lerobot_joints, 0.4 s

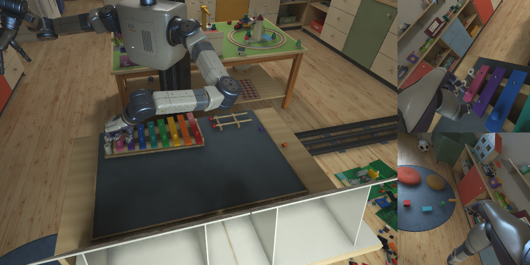R joints 69 62 -38 113 -113 96 -142, 534 -322 252, 0 0 -100, 100 0 0, 96, tips 15 -12 123, 21 106 124, 4 106 125, -13 107 122, -28 104 102. L joints 59 51 -52 93 100 -74 -45, 551 208 94, 1 -7 -100, -22 97 -7, 13, tips 15 -27 124, 15 -66 125, 6 -43 74, -10 -41 66, -21 -39 59. Torso joints 596. Base. Camera 1007 771 720, -66 -36 -66, -48 88 0
{"right_j1.pos": 68.6, "right_j2.pos": 61.6, "right_j3.pos": -38.5, "right_j4.pos": 112.6, "right_j5.pos": -113.4, "right_j6.pos": 96.0, "right_j7.pos": -142.1, "right_grip.pos": 100, "right_thumb_x.pos": 15.0, "right_thumb_y.pos": -12.0, "right_thumb_z.pos": 123.1, "right_index_x.pos": 21.1, "right_index_y.pos": 105.6, "right_index_z.pos": 124.2, "right_middle_x.pos": 4.0, "right_middle_y.pos": 106.3, "right_middle_z.pos": 125.3, "right_ring_x.pos": -12.5, "right_ring_y.pos": 106.7, "right_ring_z.pos": 121.6, "right_little_x.pos": -28.1, "right_little_y.pos": 104.4, "right_little_z.pos": 102.2, "left_j1.pos": 59.3, "left_j2.pos": 51.4, "left_j3.pos": -51.9, "left_j4.pos": 92.8, "left_j5.pos": 100.5, "left_j6.pos": -73.9, "left_j7.pos": -45.1, "left_grip.pos": 14, "left_thumb_x.pos": 14.8, "left_thumb_y.pos": -26.8, "left_thumb_z.pos": 124.1, "left_index_x.pos": 15.5, "left_index_y.pos": -66.3, "left_index_z.pos": 125.1, "left_middle_x.pos": 6.2, "left_middle_y.pos": -43.5, "left_middle_z.pos": 73.8, "left_ring_x.pos": -9.8, "left_ring_y.pos": -40.6, "left_ring_z.pos": 65.5, "left_little_x.pos": -21.4, "left_little_y.pos": -38.8, "left_little_z.pos": 59.1, "t1.pos": 596.2, "forward.pos": 0.0, "left.pos": 0.0, "turn_left.pos": 0.0}

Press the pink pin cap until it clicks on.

{"right_j1.pos": 68.9, "right_j2.pos": 61.0, "right_j3.pos": -38.8, "right_j4.pos": 112.1, "right_j5.pos": -113.8, "right_j6.pos": 96.1, "right_j7.pos": -142.2, "right_grip.pos": 100, "right_thumb_x.pos": 14.9, "right_thumb_y.pos": -12.0, "right_thumb_z.pos": 123.1, "right_index_x.pos": 21.1, "right_index_y.pos": 105.6, "right_index_z.pos": 124.2, "right_middle_x.pos": 3.9, "right_middle_y.pos": 106.3, "right_middle_z.pos": 125.3, "right_ring_x.pos": -12.6, "right_ring_y.pos": 106.7, "right_ring_z.pos": 121.6, "right_little_x.pos": -28.2, "right_little_y.pos": 104.3, "right_little_z.pos": 102.2, "left_j1.pos": 57.9, "left_j2.pos": 51.0, "left_j3.pos": -52.4, "left_j4.pos": 91.5, "left_j5.pos": 99.7, "left_j6.pos": -73.0, "left_j7.pos": -46.7, "left_grip.pos": 14, "left_thumb_x.pos": 14.8, "left_thumb_y.pos": -26.9, "left_thumb_z.pos": 124.1, "left_index_x.pos": 15.2, "left_index_y.pos": -66.9, "left_index_z.pos": 125.5, "left_middle_x.pos": 6.2, "left_middle_y.pos": -43.7, "left_middle_z.pos": 73.9, "left_ring_x.pos": -9.9, "left_ring_y.pos": -40.8, "left_ring_z.pos": 64.9, "left_little_x.pos": -20.7, "left_little_y.pos": -38.9, "left_little_z.pos": 58.5, "t1.pos": 595.3, "forward.pos": -0.1, "left.pos": 0.1, "turn_left.pos": 0.0}
